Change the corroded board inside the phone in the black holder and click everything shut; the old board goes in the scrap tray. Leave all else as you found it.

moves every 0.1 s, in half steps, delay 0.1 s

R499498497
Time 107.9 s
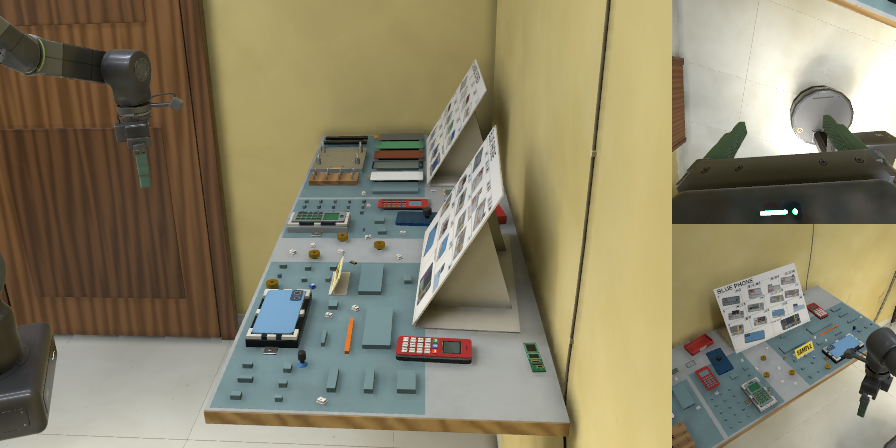C524 R388631620500600500527500404110e341532551

B504500500
B515500500
B530499500
B543499500
R507502499 B553499500
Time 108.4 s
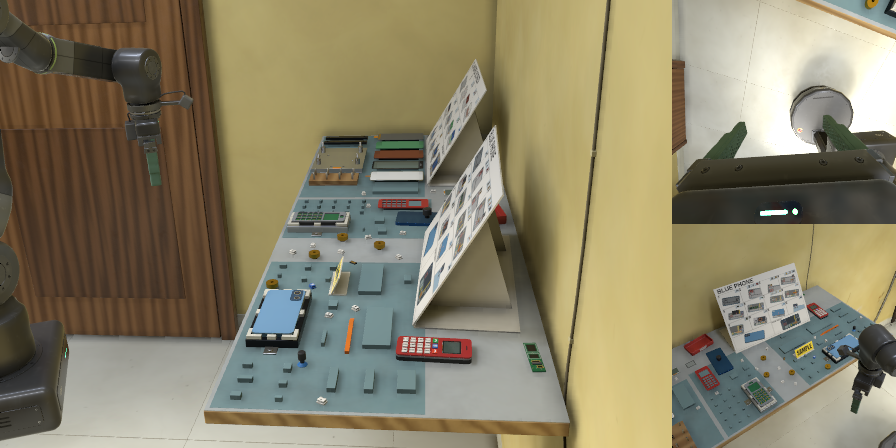C524 R396630622500600500527500404110e347532552

B558499500
B559498500
B555498500
B548499500
B537499499
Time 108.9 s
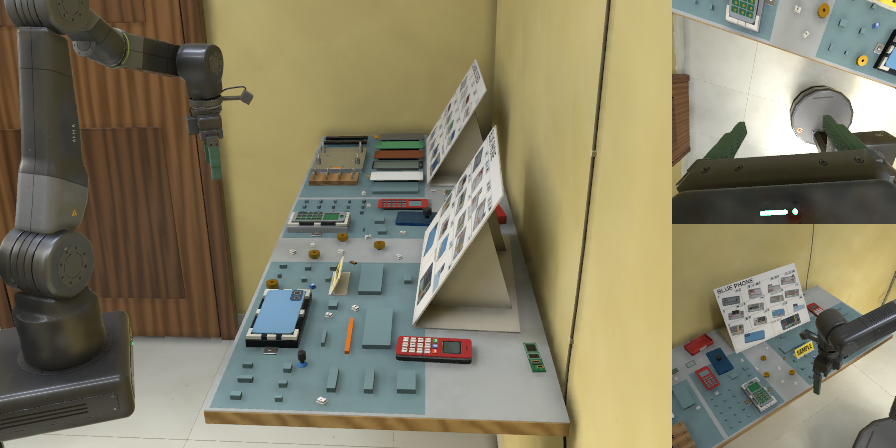C524 R426631630499600500527500404110e377532560

R496498498 B523500499
B509500500
hold
hold
hold
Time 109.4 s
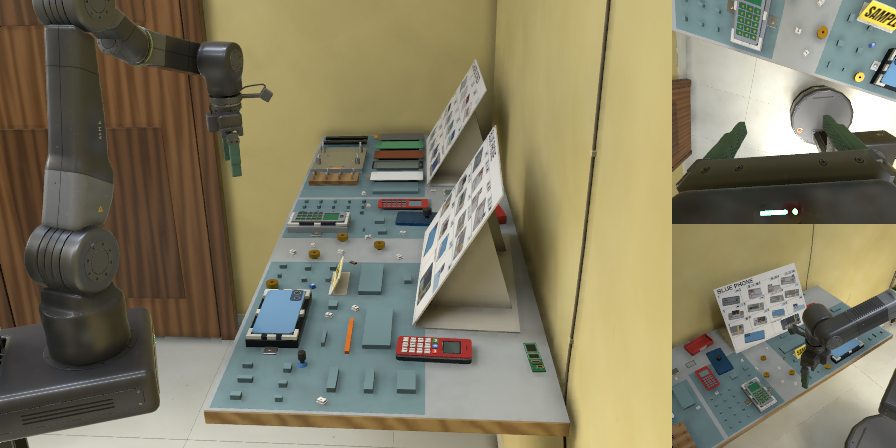C524 R433631632500600500527500404110e387532563

hold
hold
hold
R505504480500504500460
R511508461500506500460
R521514435500508500460
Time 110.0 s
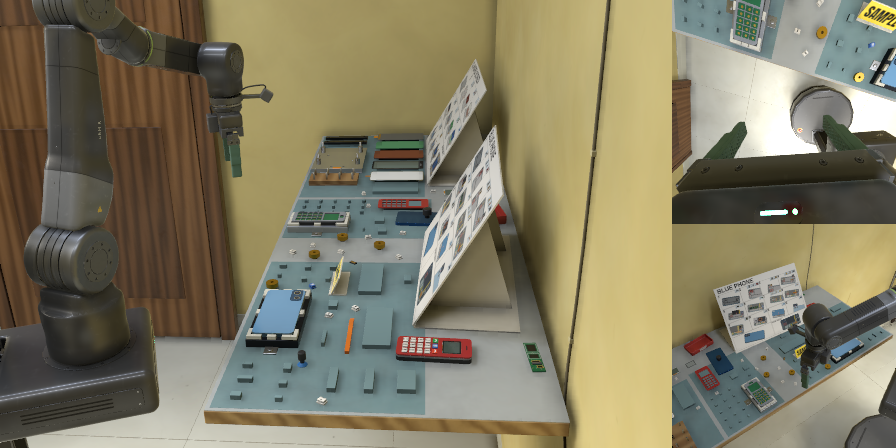C524 R434631631500600500526500403110e387532562

R528520416500508500500
R530524406500508500500
R531524404501506498460
R532524402500506500460
R532524400498508499460
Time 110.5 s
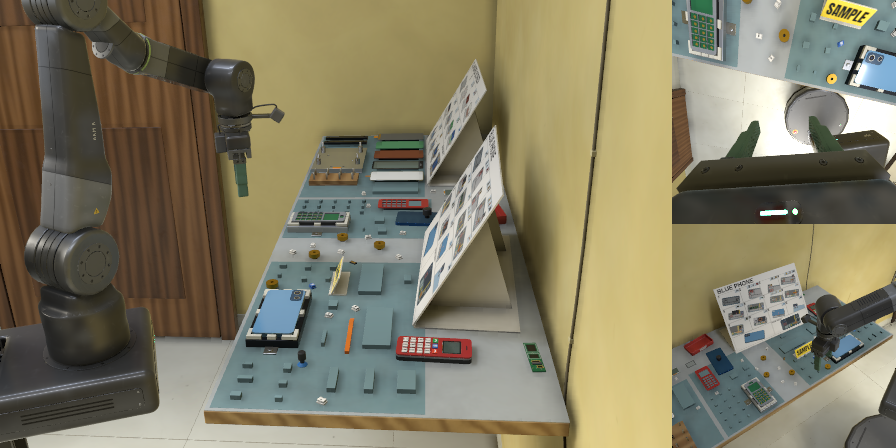C524 R442637609499600501519501402070e387530552

R532524402498508499460
R532524402498508499463
R532524402498508499500
R532524402498508499500
R532524402498508499500
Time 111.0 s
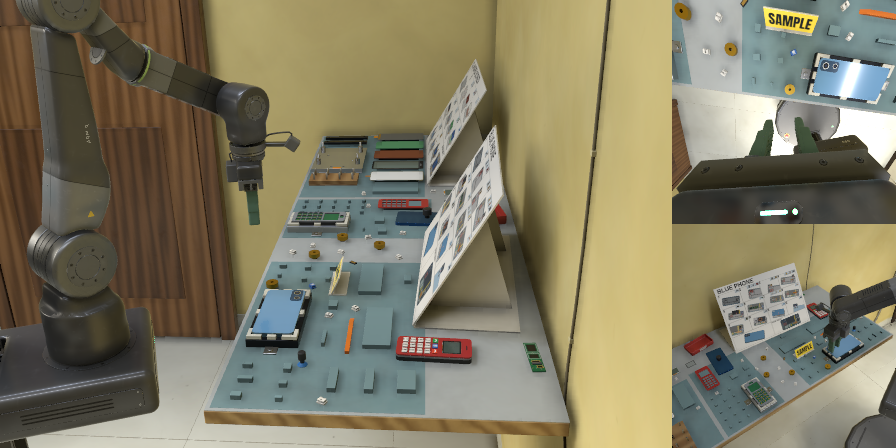C524 R451644583499600500512500401030e387529546

R532526402498506499500
R532526402499506497500
R532524402498508499500
R531524404498508499500
R532524405498508499500
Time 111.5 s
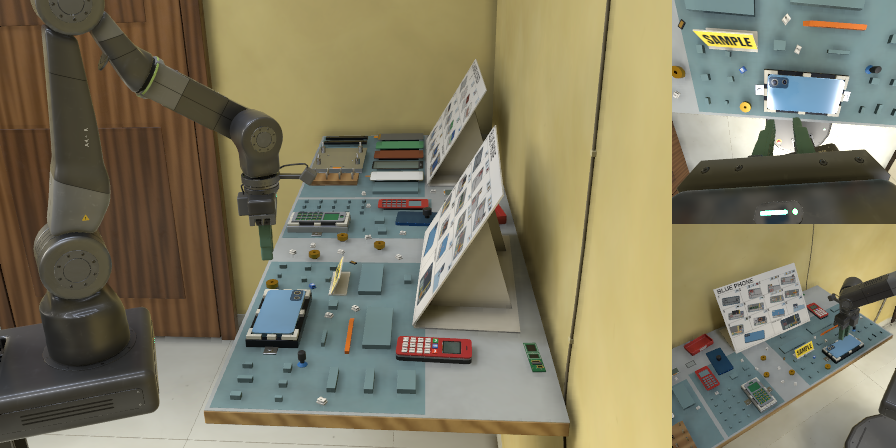C524 R459651557499600501505501400024e392530543

R533526403498508499500
R533526403498508499500
R533524403498508499500
R533524403498506499500
R532528407498506499500
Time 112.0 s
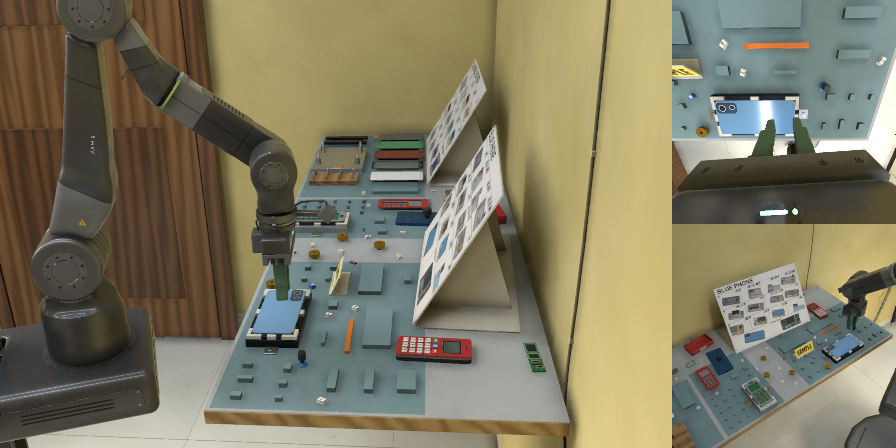C524 R468658531500600501497501400024e405532539

R528534414498508499500
R520536441498508499500
R511532470498508499500
R503520488
hold
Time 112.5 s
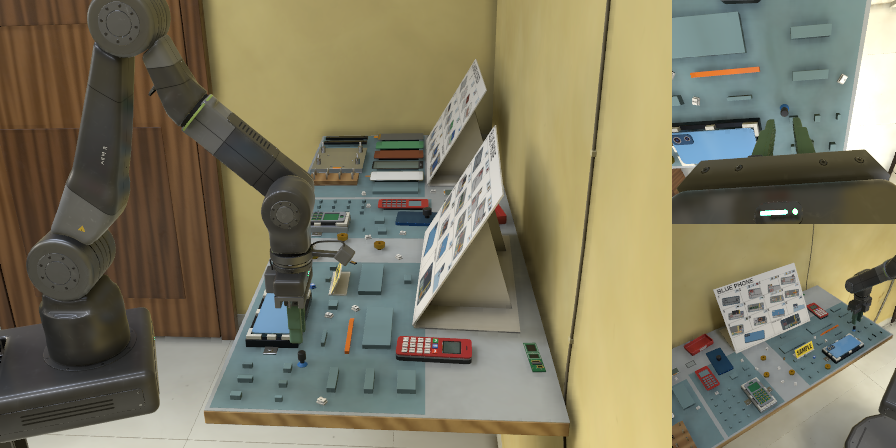C524 R475667512500600501490501400024e419537533

hold
R499498502
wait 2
R499498502
hold
R497498501
R497498501
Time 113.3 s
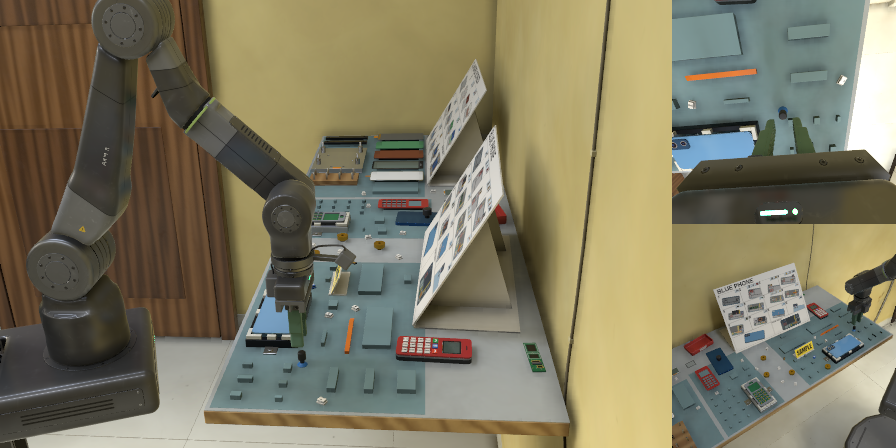C524 R475667512500600500490500401024e419537533

hold
hold
R502522501
R505544502
R505546502
R501534503
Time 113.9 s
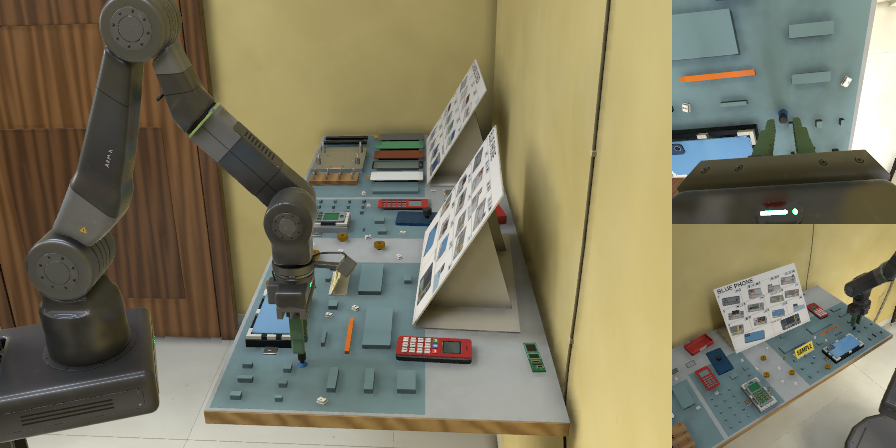C524 R475672512500600500490500401024e424539532

R497520501
hold
hold
R497500501500500500475
hold
hold
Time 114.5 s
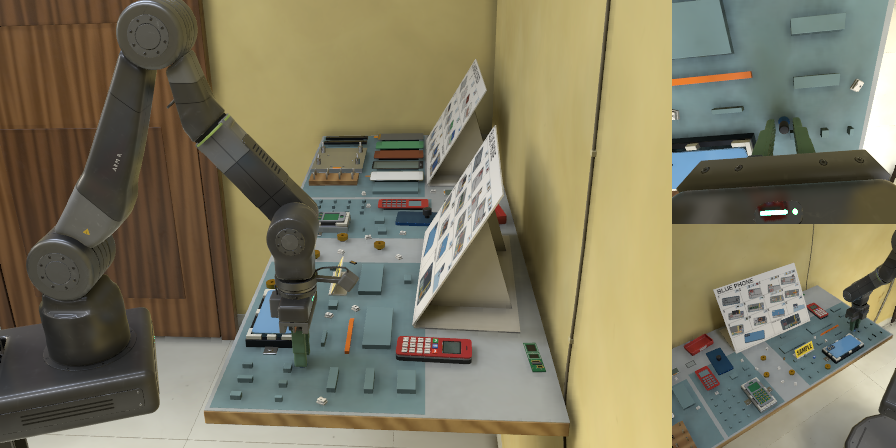C524 R476677512500600500490500401024e428542532

hold
hold
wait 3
R500486500
R499472502
R496458505
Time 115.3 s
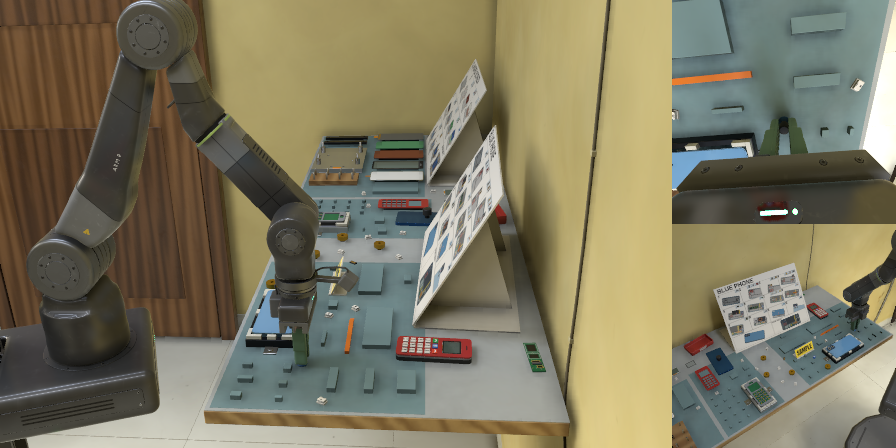C524 R476676512500600500490500401012e427541532

R493448516
R484450545
R473462573
R467480592
R464492598
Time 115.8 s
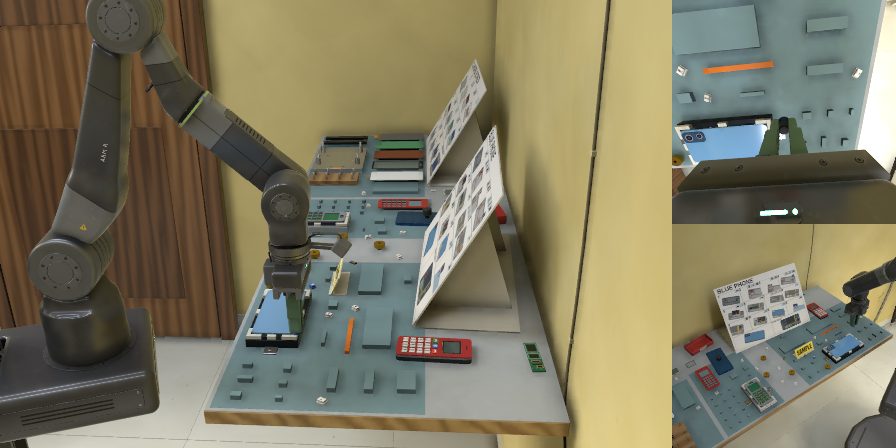C524 R472665521500600500490500401012e415535537

R465498596
R467500591
R475500570
R483500547
R492500523
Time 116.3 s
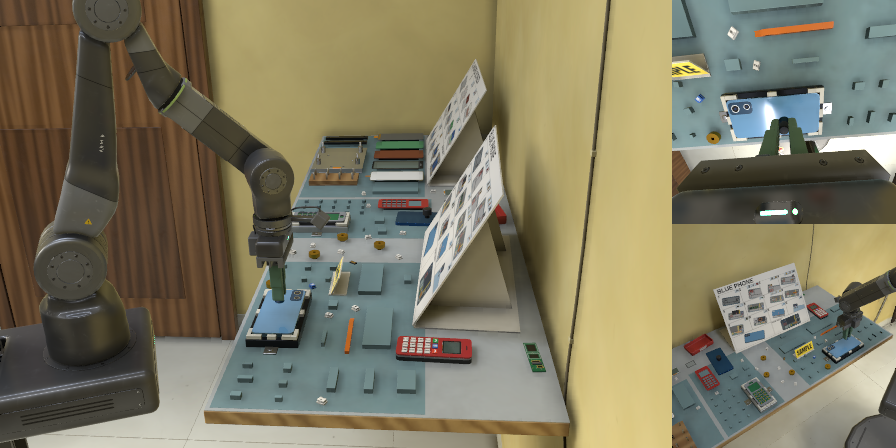C524 R464664545500600499490499400012e406533545

hold
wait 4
R498500499
hold
hold
R503522499
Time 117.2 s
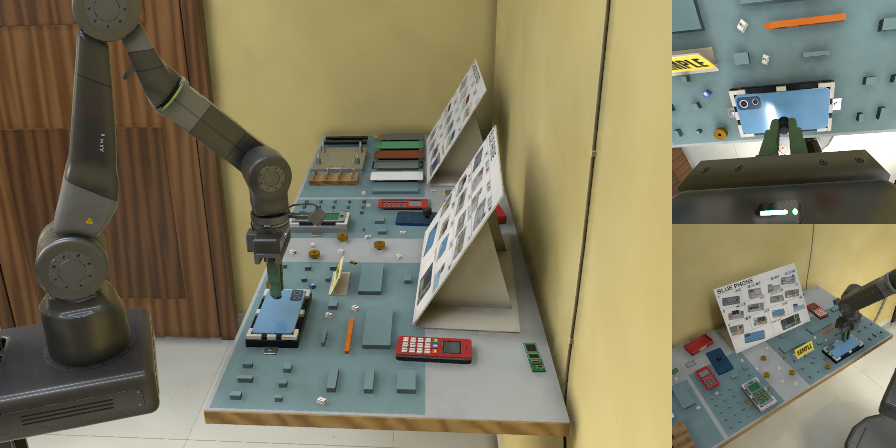C524 R463664548500600500490500401012e405533546

R504542500
R502536501
R500518500
R498510499
R500508500
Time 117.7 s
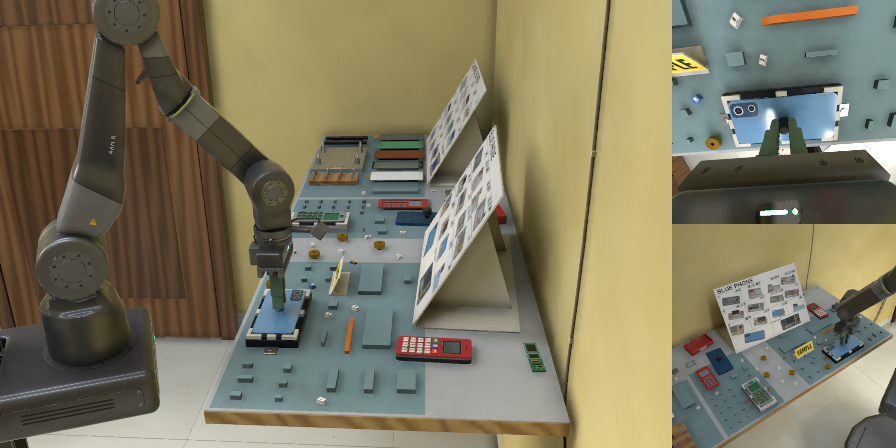C524 R463671548500600500490500401012e412535548

R500504500
R500498500
R500488500
R503476499
R521468497
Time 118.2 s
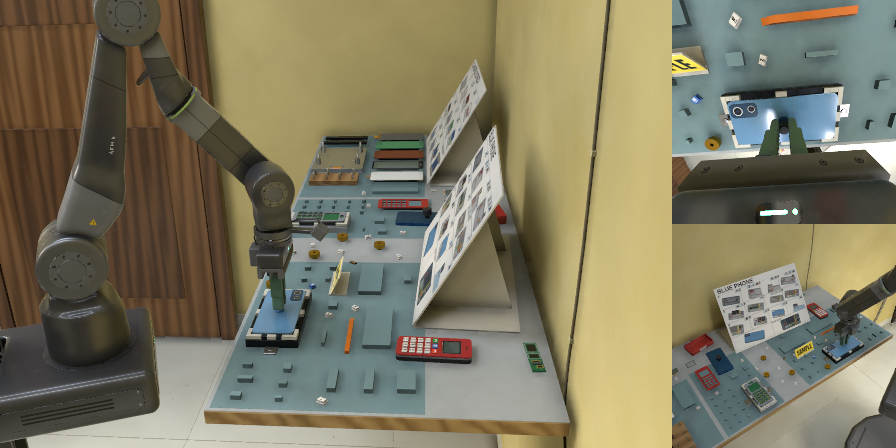C524 R463671548500600500490500401012e412535548

R547472493
R577484489
R599494486
R606498485
R606500485
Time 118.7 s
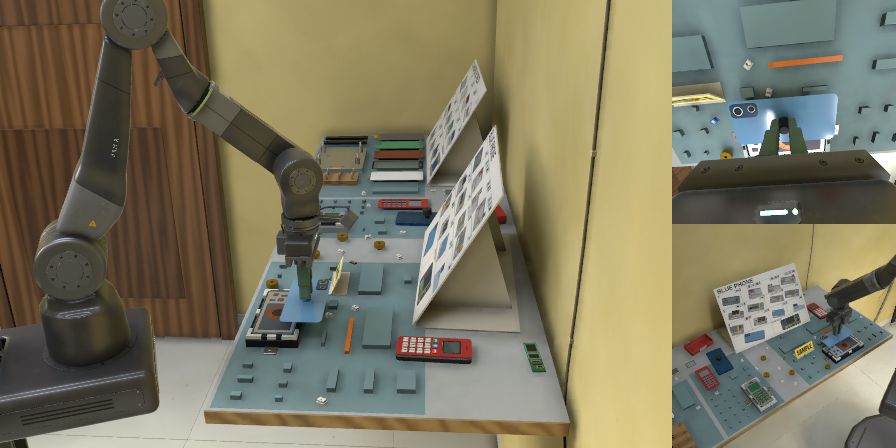C524 R479665546499600500490500401012e418537547

R606504485
R599510486
R568520491
R533526495
R510516498
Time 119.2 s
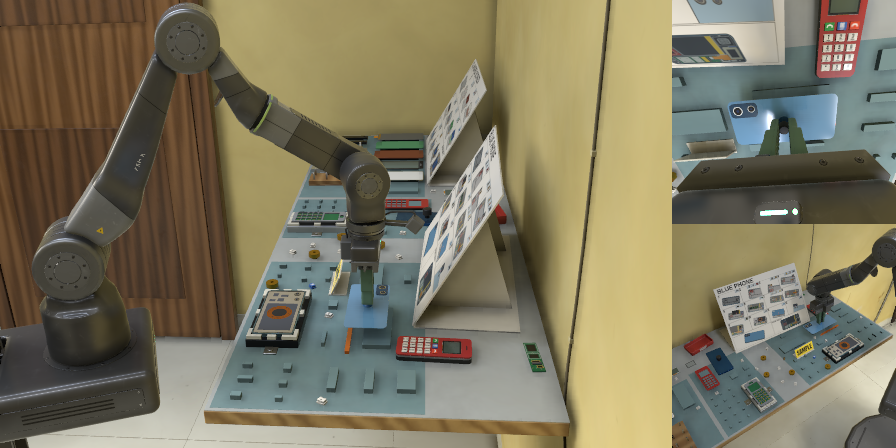C524 R506668543499600500490500400012e437547547

hold
hold
hold
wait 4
R497514501
R497530501
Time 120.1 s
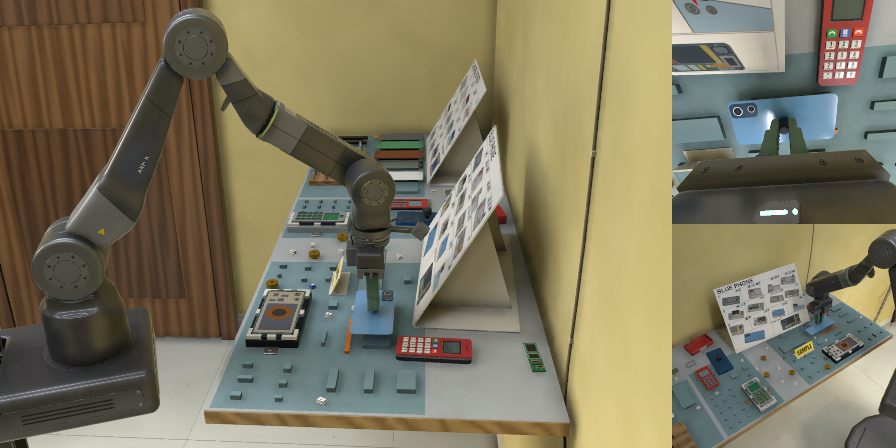C524 R507670543500600500490500400012e439549547

R497526501
R497512501498500499500
R497504501487500500500
R499500502475500502500
R498502504468500503500
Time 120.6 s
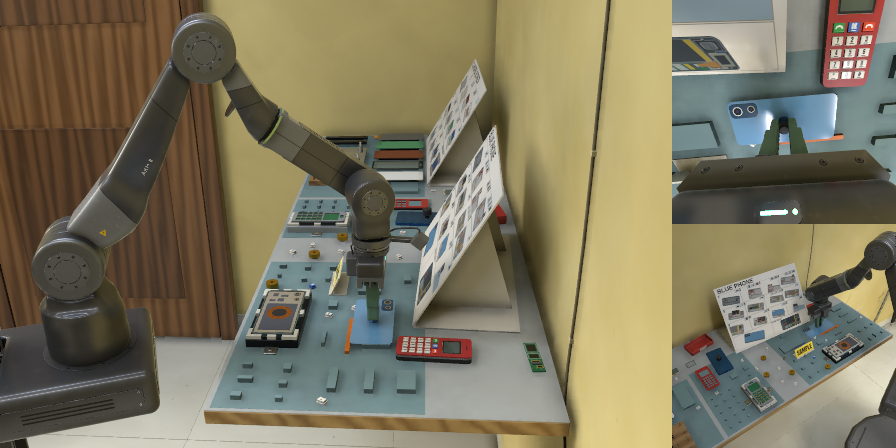C524 R507675543500600496490496401012e441551549

R498504504465500504500
R499504502465500504500
R501502503468500503500
R499492502482500501500
R497478501
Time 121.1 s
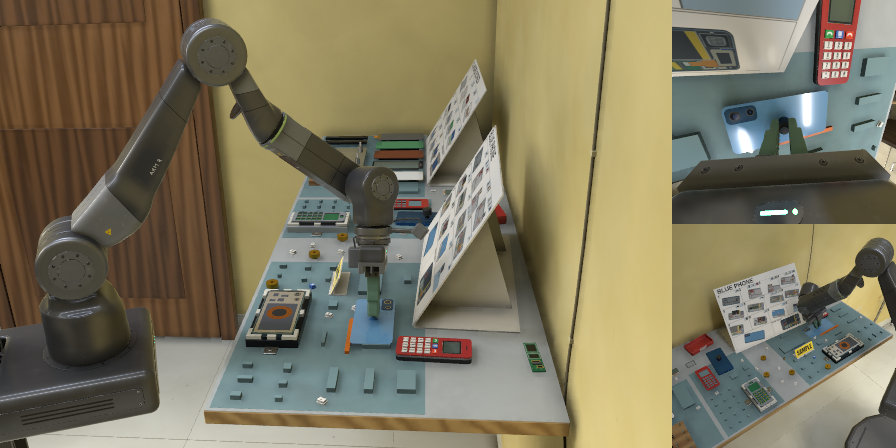C524 R507675544497594467490467406012e444555558

R492462498506500501500
R483452503513500500500
R456456504516500499500
R429466507516500499500
R412482510516500499500
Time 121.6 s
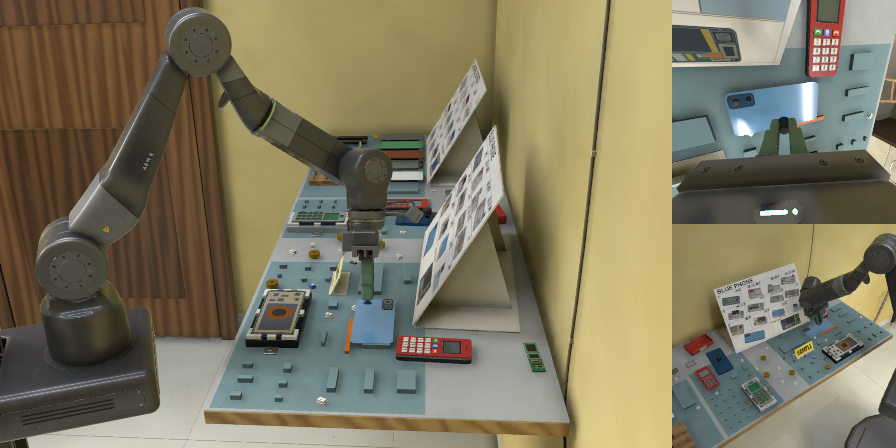C524 R502666544497596472490472404012e435548555

R405494510516500499500
R404500509515500500500
R405500510515500500500
R410500509518500499500
R415500507518500499500
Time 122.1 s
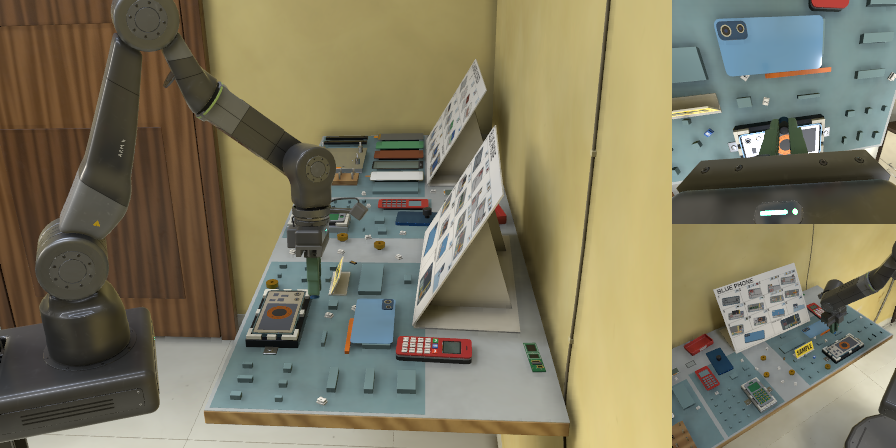C524 R478664547499599486490486401012e417537550

R435502508516502499500
R459504508513502500500
R481502502509500500500
R496500500
hold
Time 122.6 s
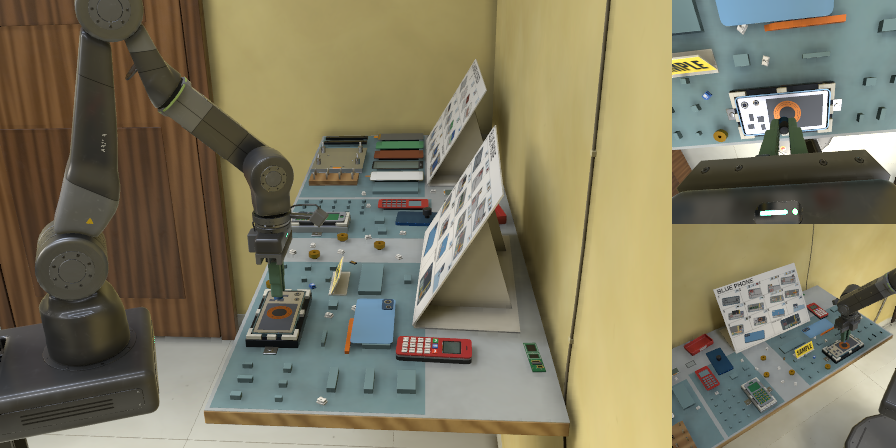C524 R463664548500600500490500401012e406533546

hold
hold
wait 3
R501522498
R501542498
R500536500
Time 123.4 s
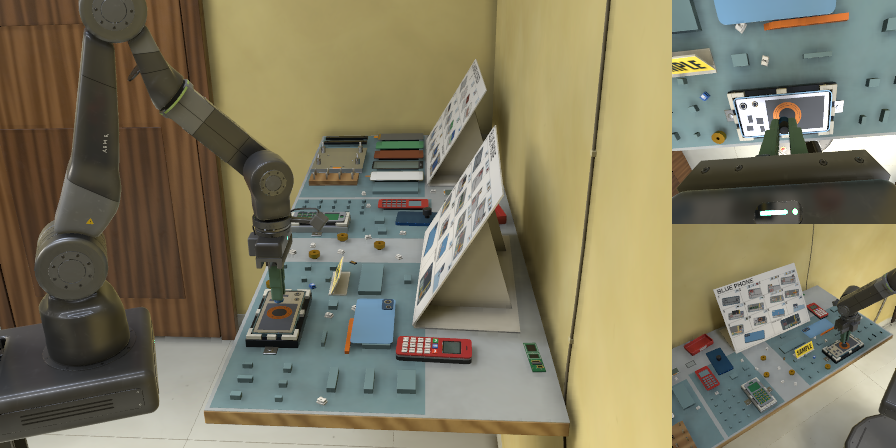C524 R463668548500600500490500401012e408534547

R498518499
R498508499
R500508500
R500504500
R500498500
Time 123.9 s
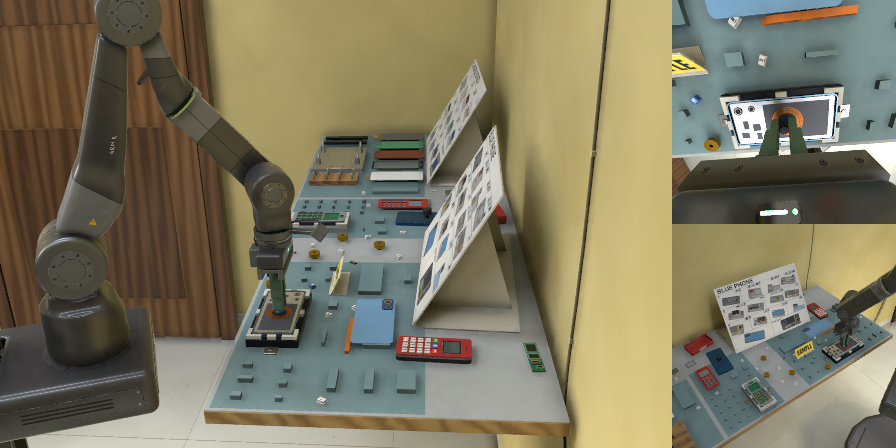C524 R463672548500600500490500401012e413535548

R500488500
R501476503
R511464509
R524462520
R546472539
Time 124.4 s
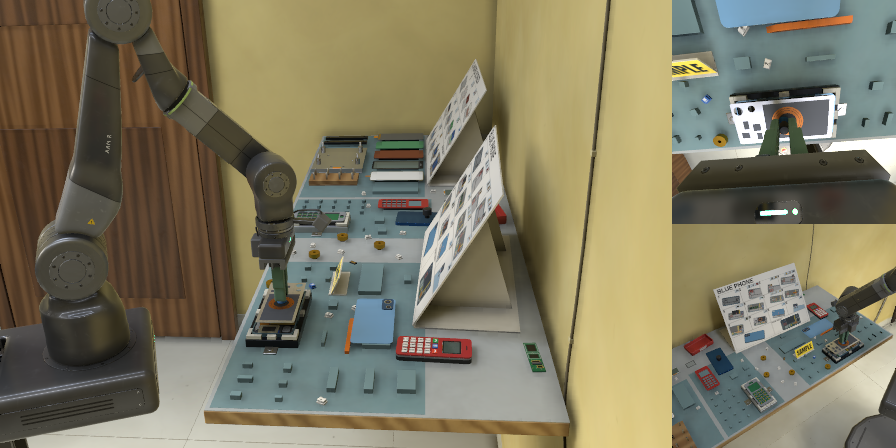C524 R465666550500600500490500401012e409534547

R566486557
R576496564
R577498566502500501500
R578498564
R576498564
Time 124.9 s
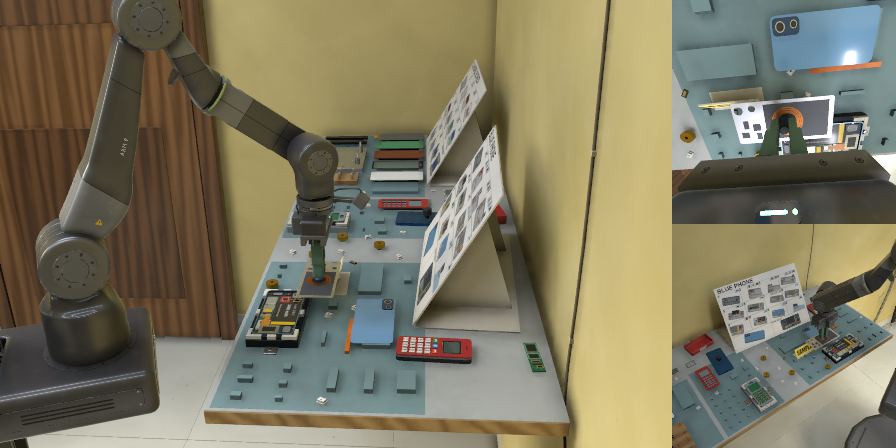C524 R484663566499600500490500401012e418538554

R576500564
R576502564
R573510562
R564520553
R540528534
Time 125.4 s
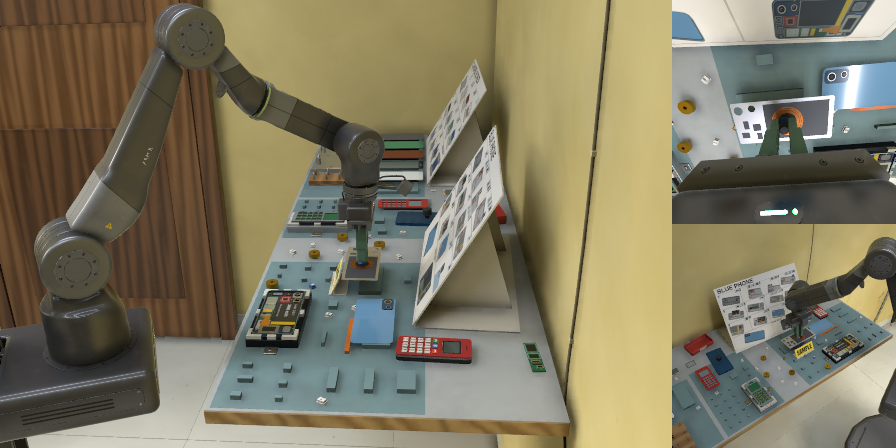C524 R505665583499600500490500401012e432549564

R518530515
R505518504
hold
hold
R497498497
R497500497
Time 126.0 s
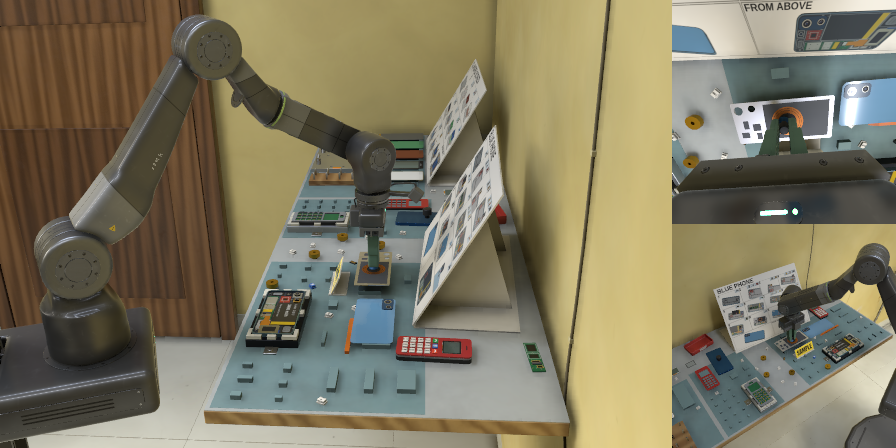C524 R509670587499600500490500401012e438554568

R497514497
R497528497
R498524499
R498512499498500499500
R500504500487500500500
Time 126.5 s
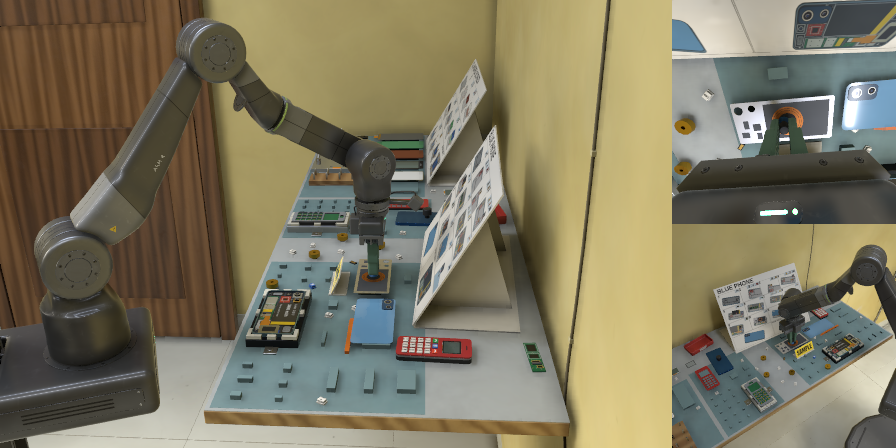C524 R508675586499600500490500401012e440556569

R499500502475500502500
R498502504468500503500
R499504502465500504500
R499506502465500504500
R499502502468500503500
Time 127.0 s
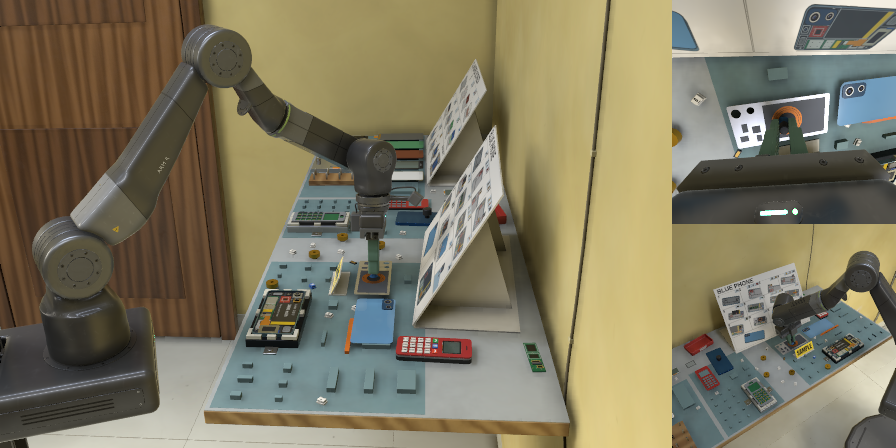C524 R509675587497598479490479403012e442560576

R497492501481500502500
R496478498
R494456495504500500500
R486442487510500498500
R465450462512500497500
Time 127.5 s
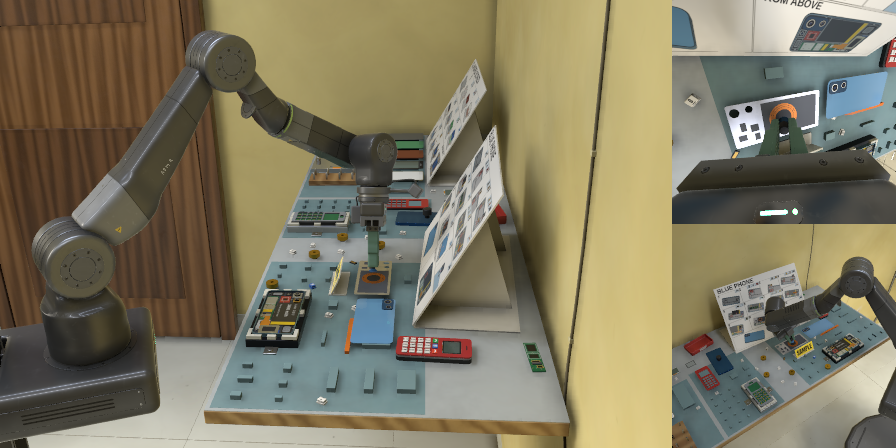C524 R508670587496594466491465407012e441561579

R443464437512500499500
R432480423513500500500
R428494421513500500500
R427500418512500499500
R427500418510500498500
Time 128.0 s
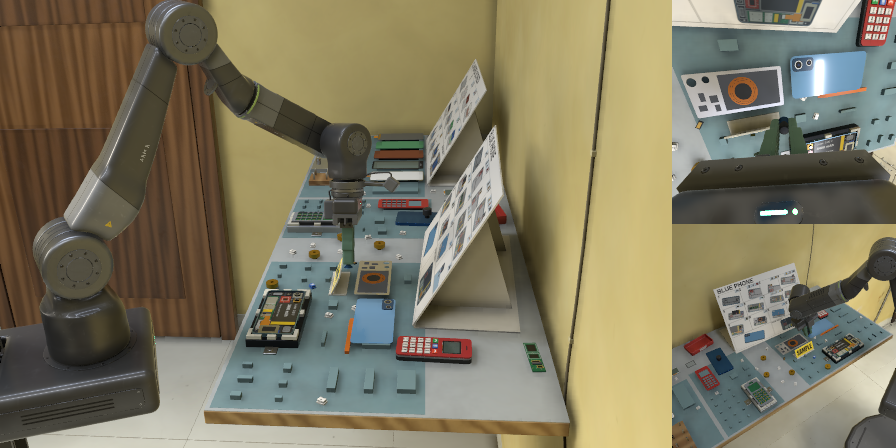C524 R494662571497597477490477403012e428546565

R427498420512500499500
R427498420512500499500
R427500420511500501500
R427500420511500501500
R428500421512500499500
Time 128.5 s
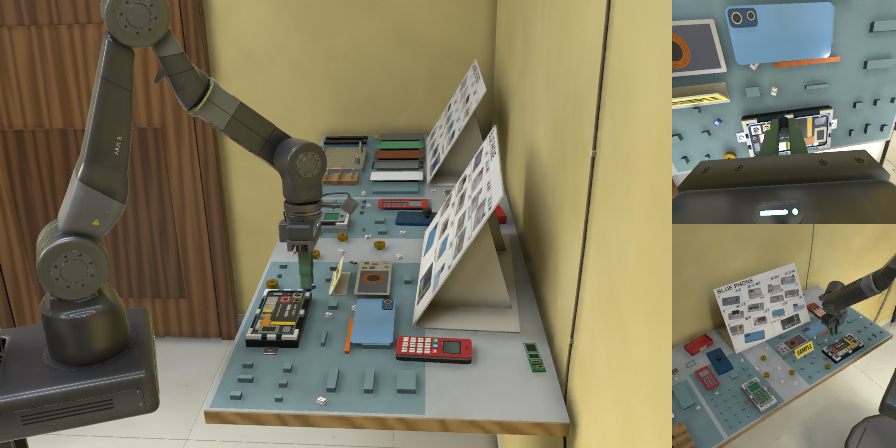C524 R475663549499599488490488401012e414536550

R433502425510500498500
R450508446510500498500
R468512468509500500500
R485510484506500501500
hold
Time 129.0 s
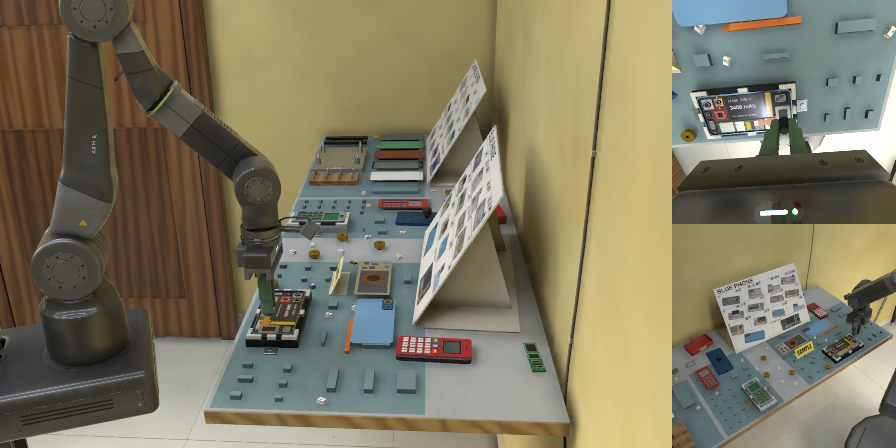C524 R460664532500600499490499400012e404532540

hold
hold
hold
R499520502
R499540502
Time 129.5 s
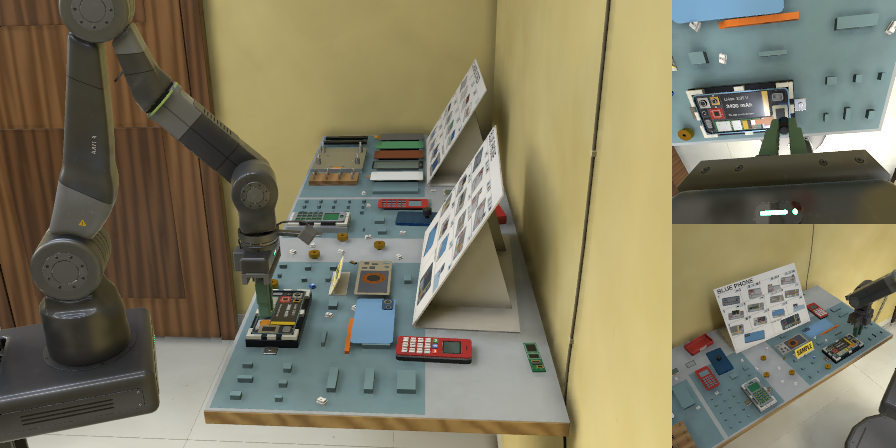C524 R459665531500600500490500401012e404532540

R500536500
R500518500
R498508499
R497508501
R499502502
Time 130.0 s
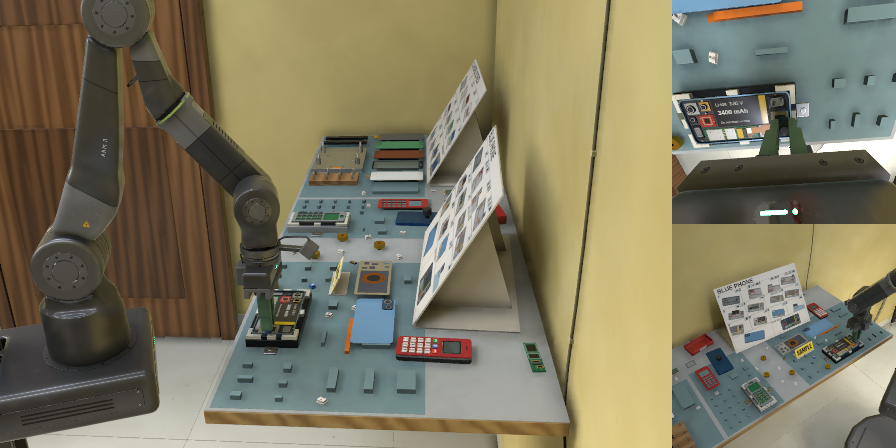C524 R460672531500600500490500401012e412534541

R500498500
R498488499
R502476501
R516468507
R535470516
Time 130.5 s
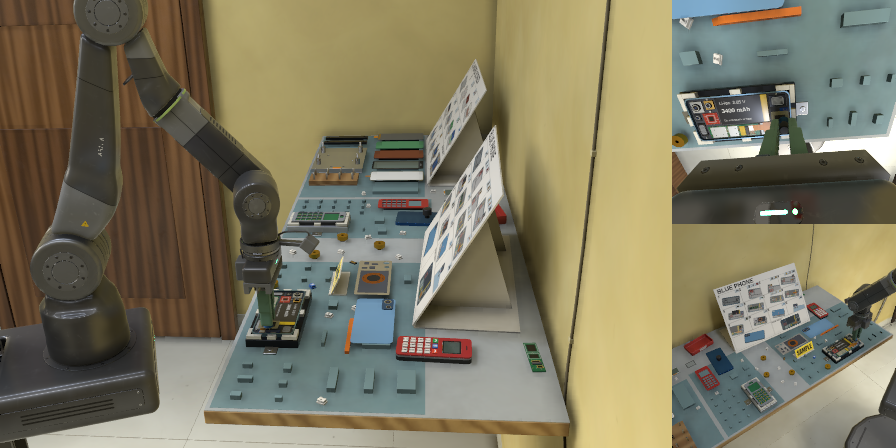C524 R460669532500600500490500401012e409534541

R561480526
R580492532
R585510535
R575526532
R548534520
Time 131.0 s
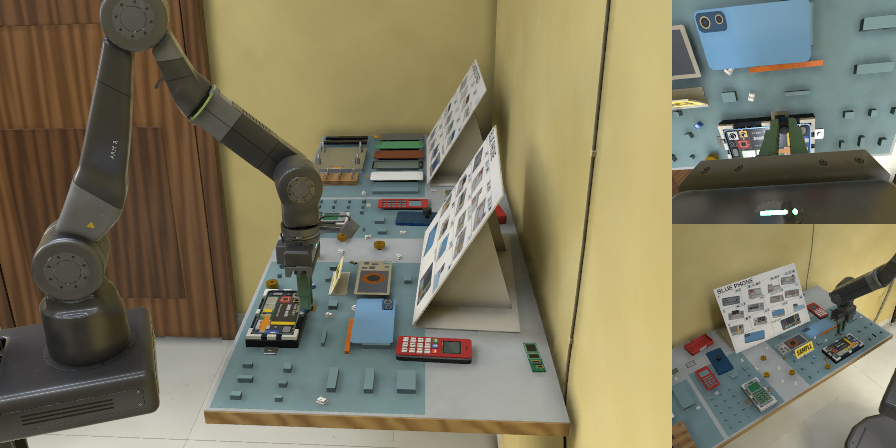C524 R479667540499600500490500401012e417537544

R521530507
R504518502
hold
hold
hold
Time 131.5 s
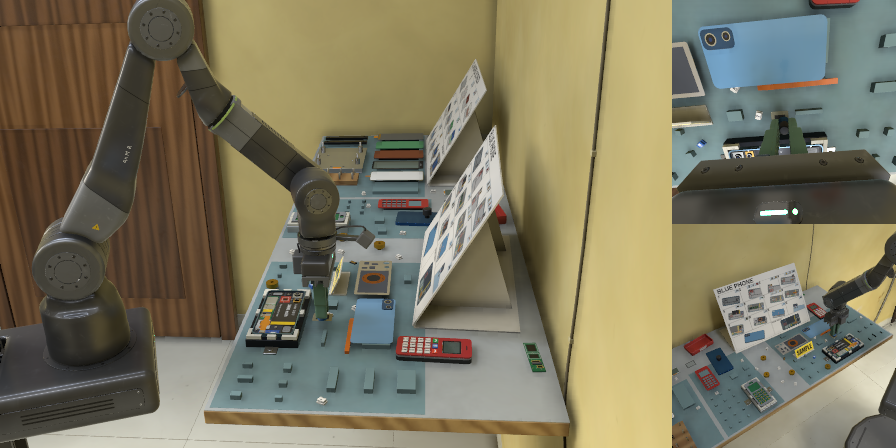C524 R483672541500600500490500401012e426541546

hold
R496514498
R496530498
R498526499
R497512501498500499500
R497506501484500501500
R498504504468500503500
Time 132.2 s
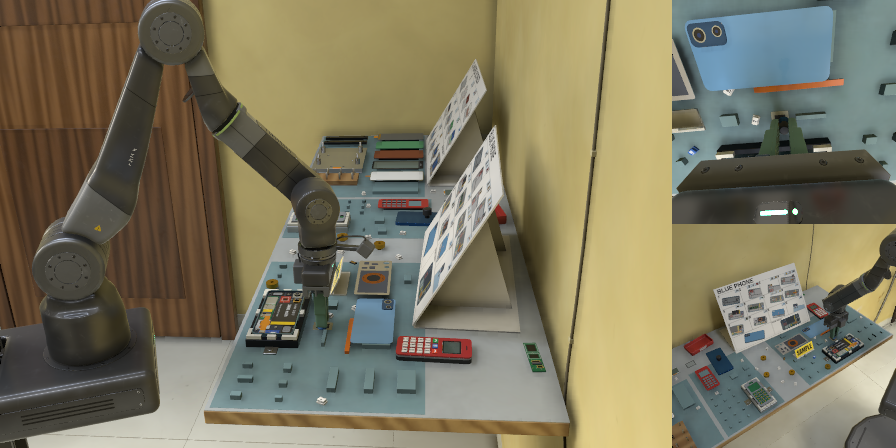C524 R483677541500600500490500401012e430543547

R500506504461500504500
R500508504461500504500
R500512504461500504500
R498510504465500504500
R499496502479500502500
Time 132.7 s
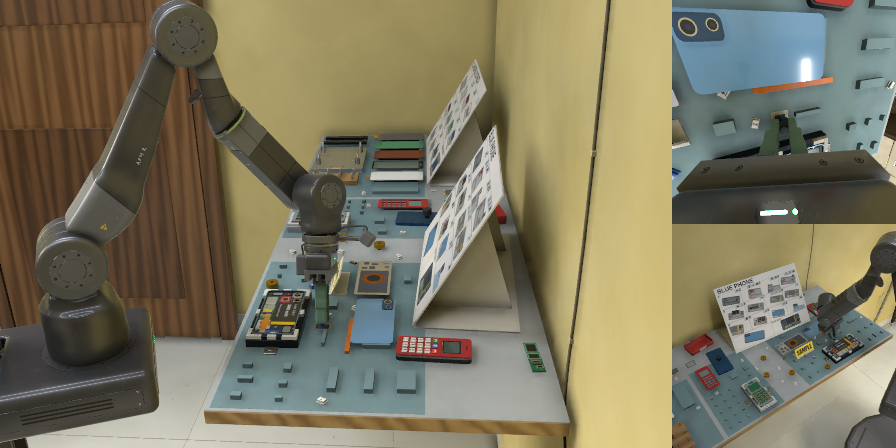C524 R483677542497594466490466407012e433547558

R497480501497500501500
R493458501512500499500
R483444499523500497500
R451450493528500497500
R423462487529500498500
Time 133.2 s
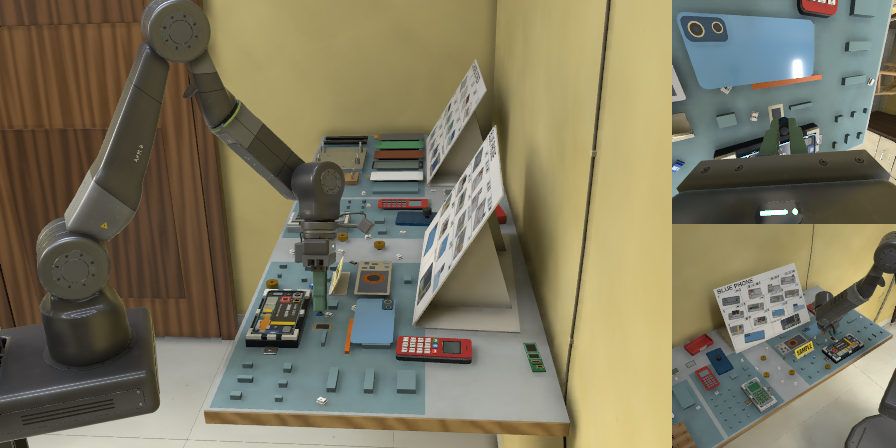C524 R482670543497594465491465407012e426543556

R406480484529500498500
R406494484529502498500
R426500488529500498500
R452500494528500497500
R478500499516500499500
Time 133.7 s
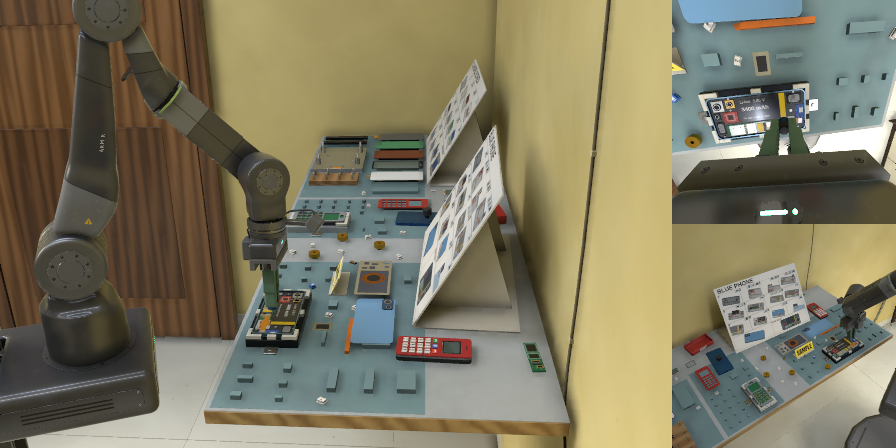C524 R460665539499600493490493401012e405533544

hold
hold
hold
R498522499
R499540497
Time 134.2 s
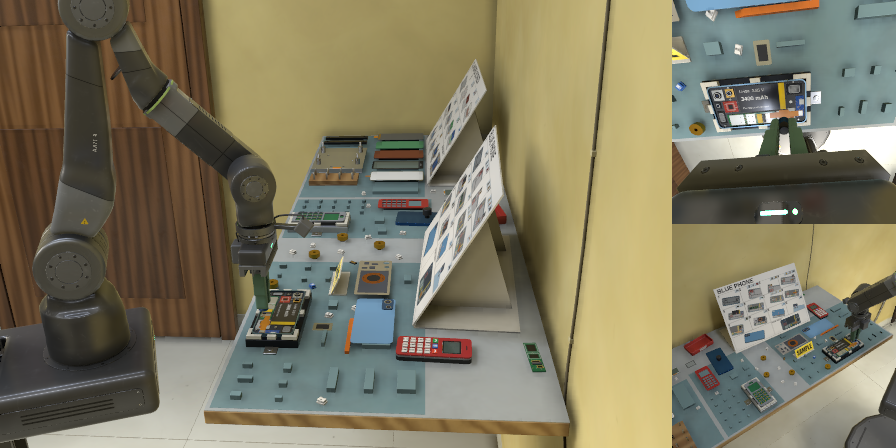C524 R457665539500600500490500401012e402532542

R503534499
R500518500
R497510501
R498508499
R500502500
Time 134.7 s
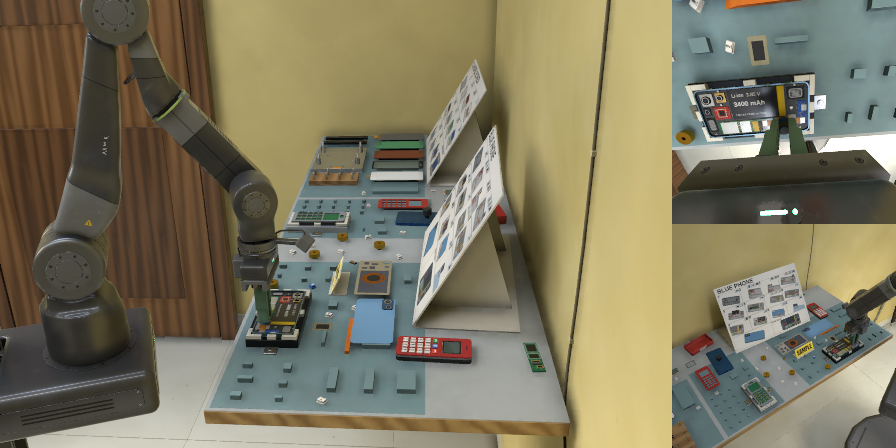C524 R457672538500600500490500401012e410534544

R500498500
R500488500
R500474496
R501466478
R505468456
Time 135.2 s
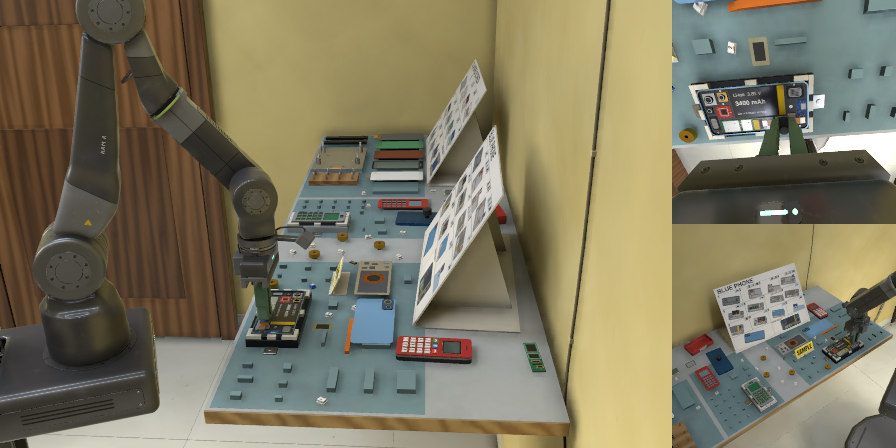C524 R458669538500600500490500401012e407533543

R512480426
R515494404
R516508397
R515520406
R509532436
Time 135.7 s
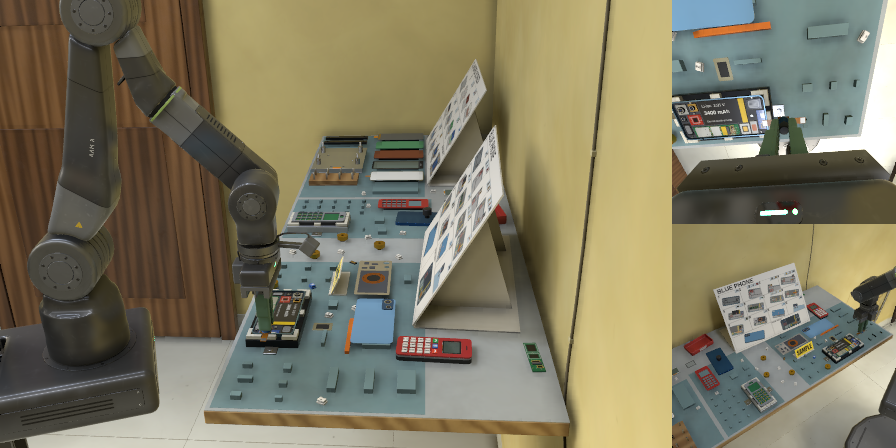C524 R461666518500600501490501401012e408533535

R503536470
R501522494
hold
R497500501
hold
